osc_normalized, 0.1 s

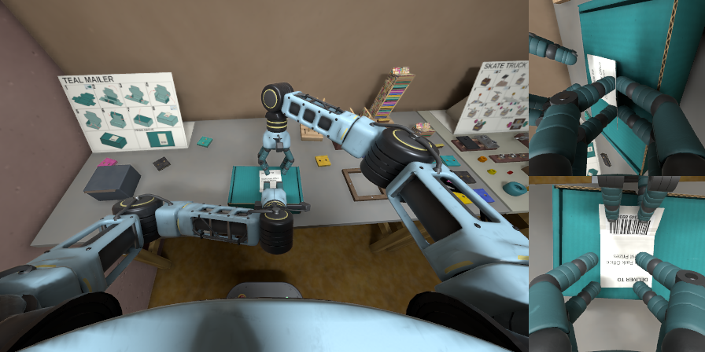R 489 -36 943, -35 0 -94, -6 100 2, 38, tips 19 -27 131, 19 27 131, -19 27 131, -19 -27 131. L 410 -26 923, 77 -1 -64, -64 1 -77, 0, tips 18 5 132, 19 -8 132, -19 -6 131, -19 8 131. Base. Head 0 54. Camera 127 0 1407, 58 0 -81, 0 -100 0

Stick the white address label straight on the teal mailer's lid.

[0.001, 0.005, -0.028, 0.000, 0.000, 0.000, 0.33, 0.000, 0.000, 0.000, 0.000, 0.000, 0.000, 0.000, 0.000, 0.000, 0.000, 0.000, 0.000, 0.000, 0.000, 0.000, 0.000, 0.000, 0.000, 0.99, 0.000, 0.000, 0.000, 0.000, 0.000, 0.000, 0.000, 0.000, 0.000, 0.000, 0.000, 0.000, 0.000, 0.000, 0.000, 0.000, 0.000]
